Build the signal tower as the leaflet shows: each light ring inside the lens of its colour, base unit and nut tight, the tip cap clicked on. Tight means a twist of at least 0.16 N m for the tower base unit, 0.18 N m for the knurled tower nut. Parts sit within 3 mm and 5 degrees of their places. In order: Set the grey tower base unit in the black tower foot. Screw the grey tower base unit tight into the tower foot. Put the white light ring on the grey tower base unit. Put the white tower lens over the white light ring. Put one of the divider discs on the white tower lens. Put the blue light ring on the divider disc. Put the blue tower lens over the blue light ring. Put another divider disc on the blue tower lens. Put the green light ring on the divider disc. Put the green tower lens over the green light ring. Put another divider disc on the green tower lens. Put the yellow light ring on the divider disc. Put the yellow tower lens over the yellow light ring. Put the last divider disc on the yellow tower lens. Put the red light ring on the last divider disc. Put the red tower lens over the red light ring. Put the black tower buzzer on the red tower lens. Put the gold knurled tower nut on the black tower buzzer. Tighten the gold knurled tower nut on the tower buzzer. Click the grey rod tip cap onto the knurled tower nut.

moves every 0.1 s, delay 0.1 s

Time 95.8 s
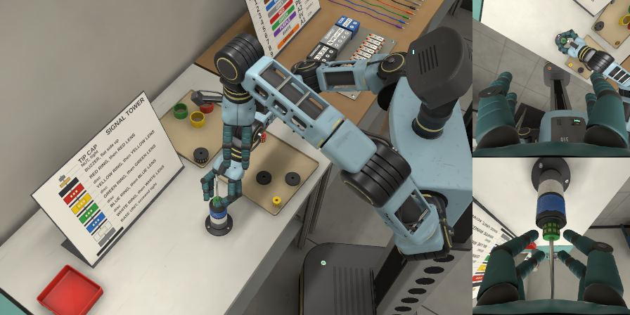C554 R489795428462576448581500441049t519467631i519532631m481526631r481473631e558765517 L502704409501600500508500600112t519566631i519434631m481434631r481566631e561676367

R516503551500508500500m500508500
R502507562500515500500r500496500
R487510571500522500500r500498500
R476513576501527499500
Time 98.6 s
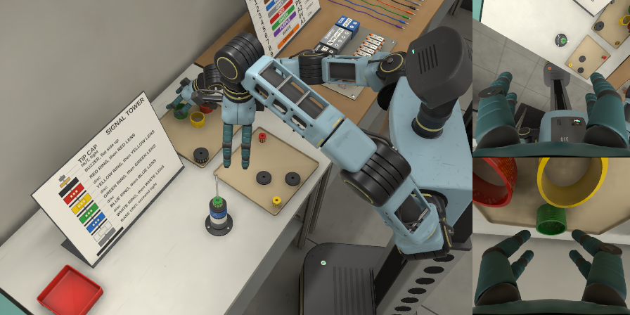C554 R451819536440577523463500407060t519462631i519538631m481538631r481462631e560764521 L502704409501600500508500600112t519566631i519434631m481434631r481566631e561676367

R499512500
hold
R501501499
hold
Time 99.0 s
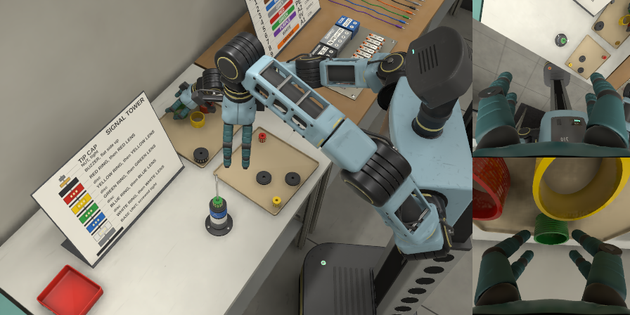C554 R450822536440577524463500407060t519462631i519538631m481538631r481462631e558764519 L503704409500600500508500600112t519566631i519434631m481434631r481566631e561676367

hold
Rt500512500i500488500m500488500r500512500
hold
Rt500504500i500496500m500496500r500504500
Rt500503499i500494499m500495499r500505499
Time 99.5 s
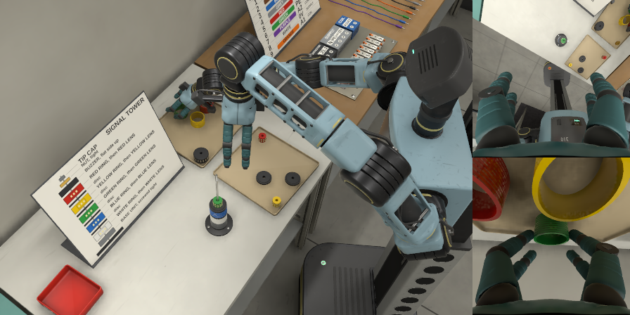C554 R450822536440577524463500407046t519470632i519532632m481529631r481471631e558764519 L502704409501600500508500600112t519566631i519434631m481434631r481566631e561676367

Ri500493498m500495499r500505499
Rt500506499i500491498m500493499r500507499
Rr500505499
hold
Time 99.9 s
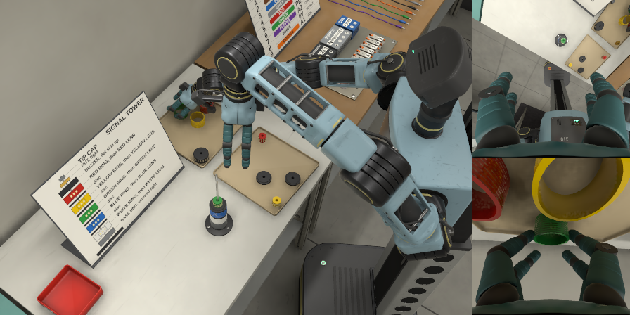C554 R450822536440577524463500407045t519470631i519531631m481524630r481476630e558764519 L502704409501600500508500600112t519566631i519434631m481434631r481566631e561676367

hold
hold
R502492499
R502480499
R503464496500498500500
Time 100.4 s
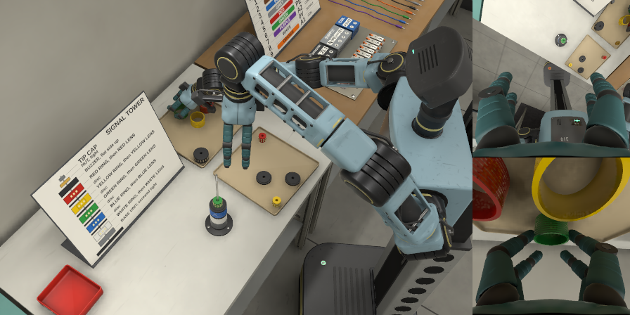C554 R450821536440577524463500407045t519470631i519531631m481522630r481478630e559764520 L502704409501600500508500600112t519566631i519434631m481434631r481566631e561676367

R505450490500495500500
R509445476500489500500
R515447457500480500500e516488526
R520452441500473500500
